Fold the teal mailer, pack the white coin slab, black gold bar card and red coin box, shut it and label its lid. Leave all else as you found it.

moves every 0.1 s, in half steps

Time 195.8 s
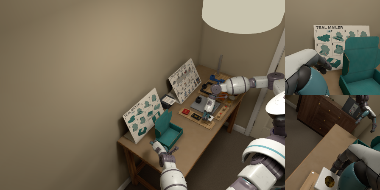C541 R608849563500600500436500423055t522520653i529595655m506596654e730771575 L504834479526581553576517437119t521514652i530370653m506370655e530776322

R456492496e458498511
R412486496500502500500e418504517
R381480494e392508517
R381484494501502499500e392510512
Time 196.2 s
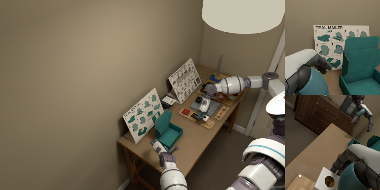C541 R594847562500600499436500423055t522520653i529595655m506596654e717772578 L505834479526581553576517437119t521514652i530370653m506370655e530776322

R383480493e392506506
R388482493500502500500t499514498e394506502
R387480494e394502496
R387484492501502501500e394502493
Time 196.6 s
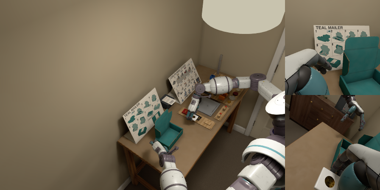C541 R571843561501600499435500424055t521520653i529595655m506596654e695773578 L504834479526581553576517437119t521514652i530370653m506370655e530776322

R388488477e397502488
R393492462501502501500e402502484
R402496443e410502481
R413500428e416504479
